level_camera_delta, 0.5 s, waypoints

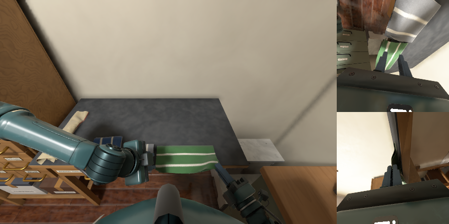R 185 495 238, -42 4 91, 1 100 -3, 3. L -60 439 234, 32 83 46, -16 -43 89, 30. Base. Head 0 42. Camera 1380, 0 67 74, 100 0 0

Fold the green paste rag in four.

R492433525500500499501 L474461508493508479508 B500500500
